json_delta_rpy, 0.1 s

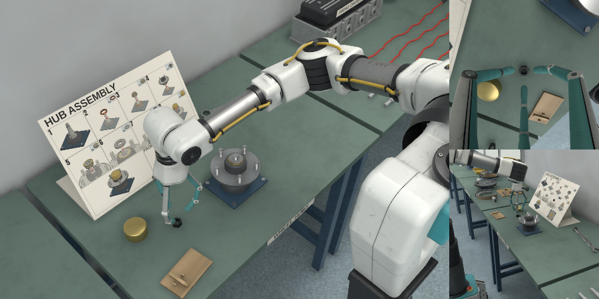R 520 77 54, 0 0 -100, -100 -5 0, 44, tips 0 -29 199, 25 14 199, -24 14 200. Base. Camera -103 490 1043, 51 -48 -72, -68 -73 0

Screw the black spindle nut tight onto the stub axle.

{}
